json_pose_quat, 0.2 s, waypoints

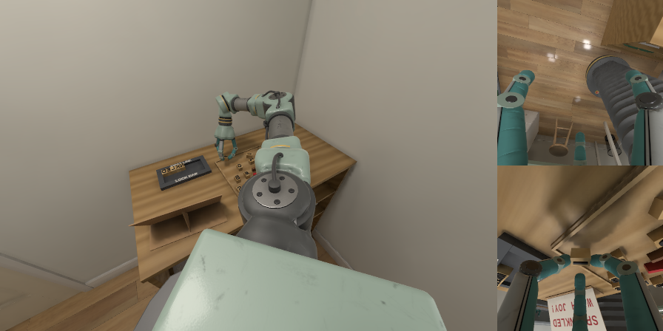R 323 -631 906, -2 36 -93, -89 41 18, 30, tips 0 -24 147, 21 13 147, -18 10 145. L 423 160 1088, 0 0 -100, 0 -100 0, 142, tips 0 82 147, 71 -41 147, -71 -41 147. Base. Head -74 43. Camera 48 -82 1415, 20 -70 -68, -96 -27 0
{"right": {"position": [0.323, -0.631, 0.906], "rotation": [0.088, -0.518, 0.835, 0.161], "gripper": 0.030, "thumb": [0.000, -0.024, 0.147], "index": [0.021, 0.013, 0.147], "middle": [-0.018, 0.010, 0.145]}, "left": {"position": [0.423, 0.160, 1.088], "rotation": [0.001, -1.000, 0.000, 0.001], "gripper": 0.142, "thumb": [0.000, 0.082, 0.147], "index": [0.071, -0.041, 0.147], "middle": [-0.071, -0.041, 0.147]}, "base": [0.000, 0.000, 0.000], "head": [-1.292, 0.751]}

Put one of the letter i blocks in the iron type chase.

{"right": {"position": [0.323, -0.632, 0.916], "rotation": [0.088, -0.518, 0.835, 0.162], "gripper": 0.015, "thumb": [0.000, -0.021, 0.146], "index": [0.018, 0.010, 0.146], "middle": [-0.018, 0.011, 0.145]}, "left": {"position": [0.423, 0.160, 1.089], "rotation": [0.000, -1.000, 0.000, 0.000]}}
